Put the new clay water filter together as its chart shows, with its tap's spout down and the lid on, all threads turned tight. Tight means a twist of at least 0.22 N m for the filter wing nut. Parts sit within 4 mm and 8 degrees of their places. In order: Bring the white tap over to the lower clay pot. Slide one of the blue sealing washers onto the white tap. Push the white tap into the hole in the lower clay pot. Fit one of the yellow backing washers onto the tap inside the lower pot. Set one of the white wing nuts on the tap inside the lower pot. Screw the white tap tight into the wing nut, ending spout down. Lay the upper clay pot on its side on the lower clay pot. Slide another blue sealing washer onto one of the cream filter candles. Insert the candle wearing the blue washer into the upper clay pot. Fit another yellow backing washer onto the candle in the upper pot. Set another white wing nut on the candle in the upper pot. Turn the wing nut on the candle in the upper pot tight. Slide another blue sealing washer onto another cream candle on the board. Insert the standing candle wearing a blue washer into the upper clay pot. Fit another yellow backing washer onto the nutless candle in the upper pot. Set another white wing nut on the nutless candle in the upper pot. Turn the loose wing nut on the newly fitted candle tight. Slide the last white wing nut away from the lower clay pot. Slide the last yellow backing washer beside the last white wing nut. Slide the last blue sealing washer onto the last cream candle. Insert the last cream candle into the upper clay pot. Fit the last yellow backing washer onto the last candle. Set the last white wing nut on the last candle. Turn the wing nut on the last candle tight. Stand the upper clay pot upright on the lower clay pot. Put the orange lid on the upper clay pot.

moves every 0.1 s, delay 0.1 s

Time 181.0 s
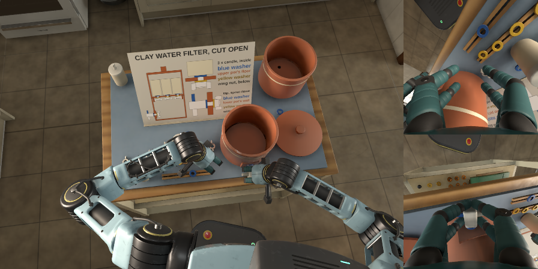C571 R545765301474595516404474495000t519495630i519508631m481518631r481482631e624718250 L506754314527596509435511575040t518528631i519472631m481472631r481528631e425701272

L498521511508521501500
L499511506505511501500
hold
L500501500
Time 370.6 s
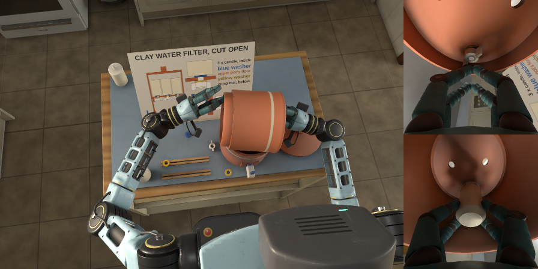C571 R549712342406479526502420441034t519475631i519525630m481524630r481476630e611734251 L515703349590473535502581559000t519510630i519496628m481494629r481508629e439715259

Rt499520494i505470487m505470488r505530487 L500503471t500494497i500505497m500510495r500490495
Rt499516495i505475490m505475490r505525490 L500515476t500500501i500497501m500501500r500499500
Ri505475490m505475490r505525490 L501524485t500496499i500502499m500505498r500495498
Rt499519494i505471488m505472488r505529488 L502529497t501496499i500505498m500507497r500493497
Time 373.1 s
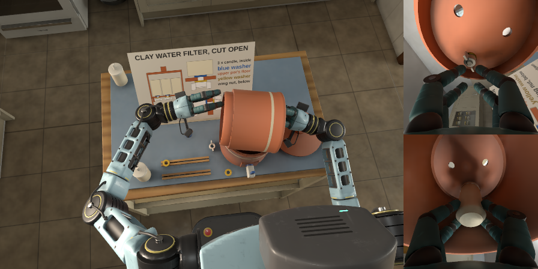C571 R549712342406479527501419441033t519476630i519525630m481524630r481476630e612734251 L514709348598486517509595530015t519515631i519484631m481486631r481514631e437709266

Ri504465483m504465483r504534483 L502500487469521512500i500501500
Ri504465483m504465483r504534483 L504500489476515510500i500501500r500499500
Ri504465483m504465483r504534483 L508500493486509507500i500501500
Ri504465483m504465483r504534483 L511500495t500499500i500502500m500501500
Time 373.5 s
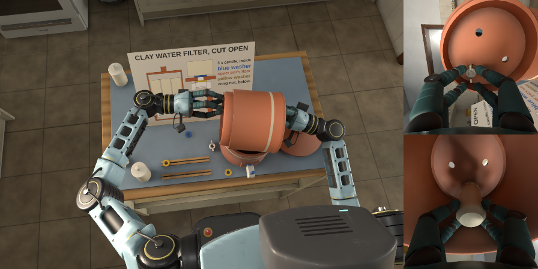C571 R549712342406479527501419441033t519476630i519525630m481524630r481476630e612734251 L514710344600500497500600496013t519514631i519485631m481486631r481514631e435701273

Ri504465483m504465483r504534483 L512499497
Ri504465483m504465483r504534483 L511499498
Ri504465483m504465483r504534483 L508499498
Ri504465483m504465483r504534483
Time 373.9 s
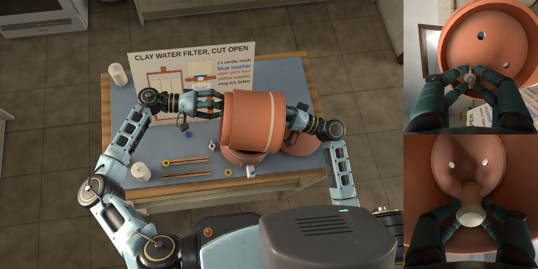C571 R549712342406479527501419441033t519476630i519525630m481524630r481476630e612734251 L518710343600502494497600493011t519513631i519487631m481487631r481513631e436700275

Ri504465483m504465483r504534483
Ri504465483m504465483r504534484
Ri504465483m504465483r504534484
Ri504465483m504465483r504534483 Lm500499500
Ri504465483m504465483r504534483 Lt500495500i500504500m500504500r500495500
Ri504465483m504465483r504534484 L500499500501500500500
Ri504465483m504465483r504534484 L500499501505500499500t500495500i500504500m500504500r500495500
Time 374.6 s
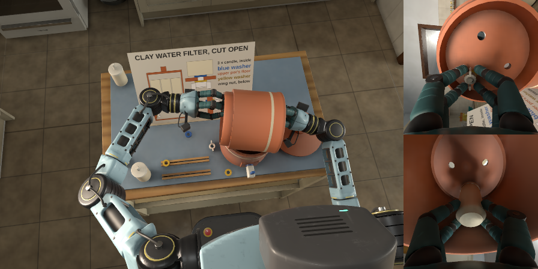C571 R549712342406479527501419441033t519476630i519525630m481524630r481476630e612734251 L519710343600502494497600493008t519512631i519488631m481488631r481512631e436700275

Ri504465483m504465483r504534484 L500499500513501499500t500495500i500504500m500505500r500495500
Ri504465483m504465483r504534484 L500500500520501499500t500500501i500499500m500505500r500495500
Ri504465483m504465483r504534484 L501500499524501499500t500499499i500501499m500501499r500498499
Ri504465483m504465483r504534484 L501499499525500499500t500491495i500515493m500513493r500485492
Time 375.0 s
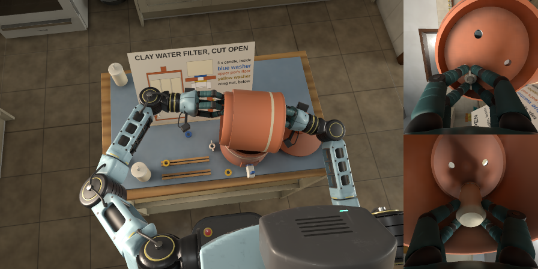C571 R549712342406479527501419441033t519476630i519525630m481524630r481476630e612734251 L518710344600502494498600504002t519507632i519489632m481492631r481509632e437701276

Ri504465483m504465483r504534484 L501499499526500498500t500483490i500529484m500525484r500472483
Ri504465483m504465483r504534484 L501499499526500498500t500479487i500536476m500532477r500465475
Ri504465483m504465483r504534484 L500499499526501498500t500481488i500532478m500530478
Ri504465483m504465483r504534484 L500499499526501499500m500529479
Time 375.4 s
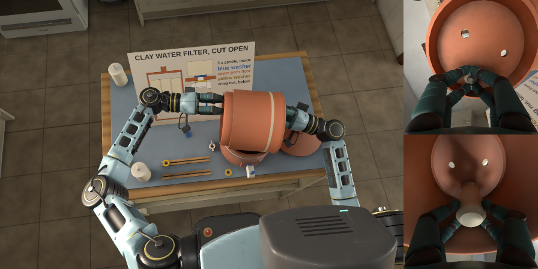C571 R549711342406479527501419441033t519476630i519525630m481525630r481476630e612734251 L519710344600502494500595531000t519504629i519492630m481495630r481508631e438702275

Ri504465483m504465483r504534484 L500499499526500499500
Ri504465483m504465483r504534484 L500499499526500498500r500466476
Ri504465483m504465483r504534484 L500499499526500498500
Ri504465483m504465483r504534484 L500498499526501498500
